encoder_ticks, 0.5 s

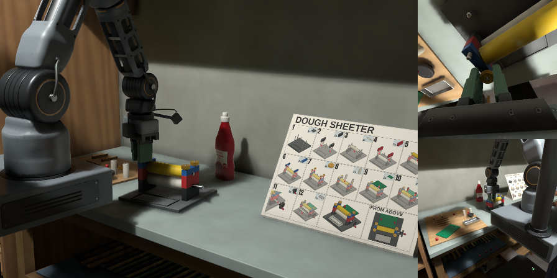R joints -5 22 133 0 25 -163, 387 27 109, 1 0 -100, -22 -98 0, 20. Torso joints 450. Base. Camera -605 -1067 483, 74 64 -22, 66 -75 0
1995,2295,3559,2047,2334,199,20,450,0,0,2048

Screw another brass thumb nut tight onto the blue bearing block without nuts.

1993,2296,3558,2041,2336,857,14,450,0,0,2048
